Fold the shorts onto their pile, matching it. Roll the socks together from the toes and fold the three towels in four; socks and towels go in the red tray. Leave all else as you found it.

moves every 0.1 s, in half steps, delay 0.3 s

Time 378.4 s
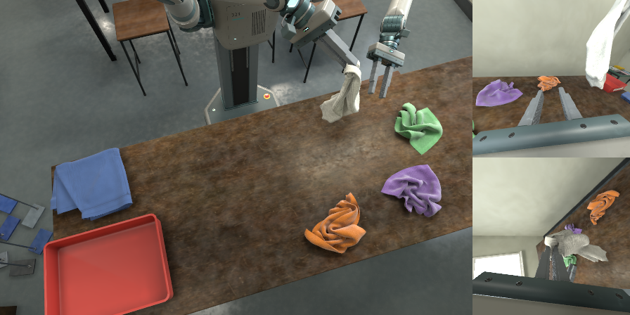C566 R568660384575557467448582523007e444643446 L617738414474534409409460511040e662719556

R494498500500526500500
R493498497500526500500e526482533
R491498496500528500500e524488526
R493498497500528500500e527492523
R494498500500528500500e530492522
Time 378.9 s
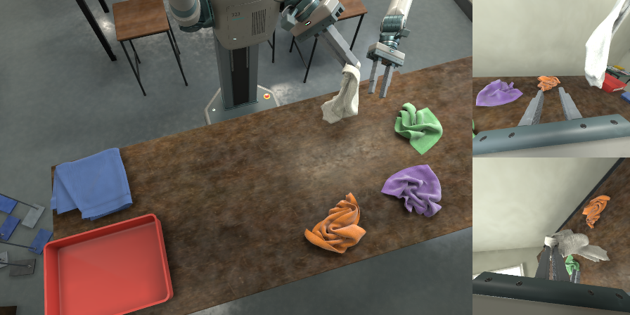C566 R568660384569558456452582531007e448636456 L617737414474534409409460511040e662719556

R494498500500526500500e531494520
R493498502500526500500e531494519
R492496499498528499500e532498517
R494496500498528499500e534500513
R494498500500528500500e534504511
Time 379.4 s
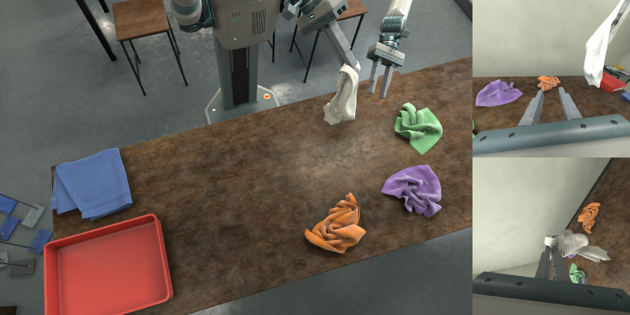C566 R567660383557558442460582541007e453634462 L617737414474534409409460511040e662719555

R493498502500526500500e536504505
R493498502500526500500e537506504
R491498501500526500500e536508501
R491498501500526500500e537510499
R493498502500518500500e527510497
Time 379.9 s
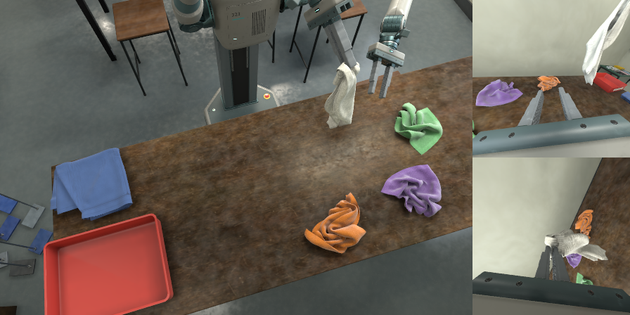C566 R566660382544557431469582548007e460633465 L617738414474534409409460511040e662719555

R495498502
hold
hold
hold
hold
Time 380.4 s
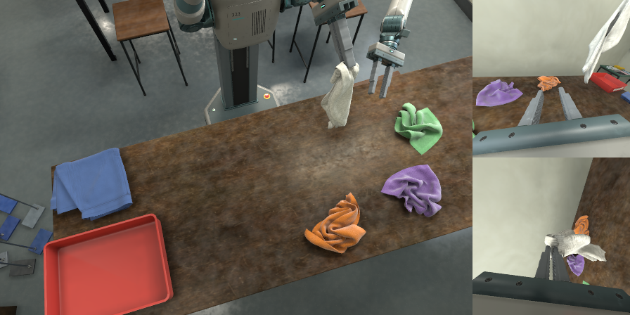C566 R566660382532557425477582553007e465634466 L617738414474534409409460511040e662719555

hold
hold
hold
hold
hold
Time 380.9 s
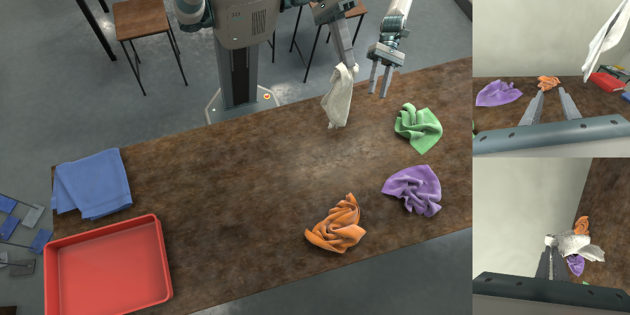C566 R565660382532557425477582553007e465634466 L617738414474534409409460511040e662719555

hold
hold
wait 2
L472486496495506492505
L445472487489512485510
L425464482483516478500
